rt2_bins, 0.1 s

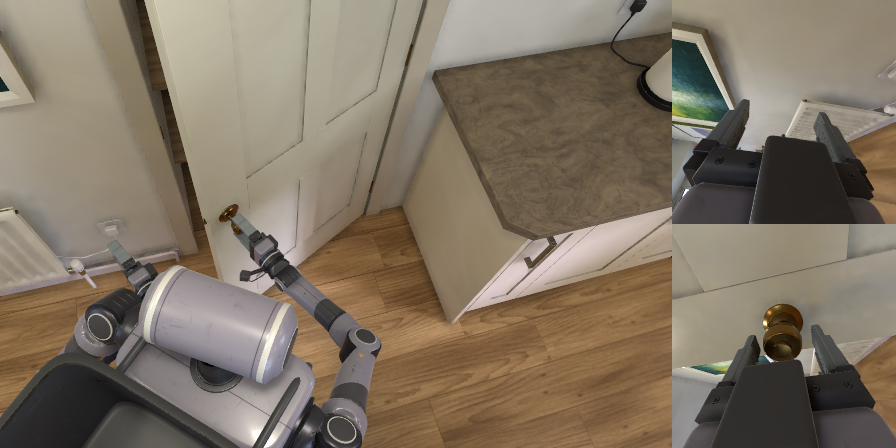R 453 243 816, 31 95 1, -1 1 -100, 75. L 226 481 787, 31 95 1, -1 1 -100, 94. Camera -86 -218 2166, 45 15 -88, 48 -87 9

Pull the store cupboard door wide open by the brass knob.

0 129 130 128 128 128 128 52 128 128 128 128 128 128 0
